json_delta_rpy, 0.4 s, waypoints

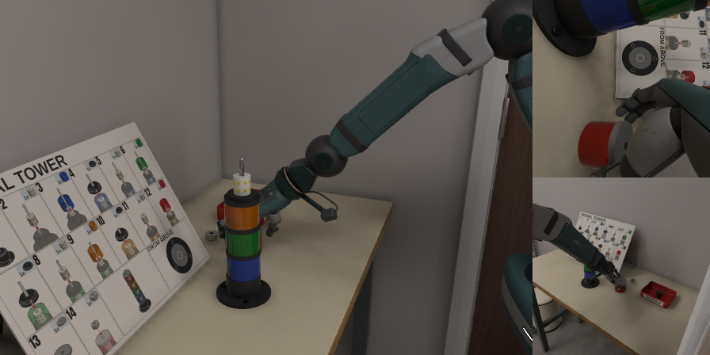R 624 -105 40, 24 -49 -84, 89 45 0, 73, tips 15 3 125, 24 90 125, 6 91 125. Camera 483 840 506, 11 -93 -34, -99 -11 0

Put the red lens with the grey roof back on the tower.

{"arm": {"position": {"x": 4.2, "y": -9.0, "z": -14.4}, "rotation": {"roll": 0.0, "pitch": 0.0, "yaw": -0.7}, "grip": 0.75, "thumb": {"thumb_x": 0.1, "thumb_y": 0.8, "thumb_z": 0.0}, "index": {"index_x": 0.0, "index_y": 0.9, "index_z": 0.0}}}
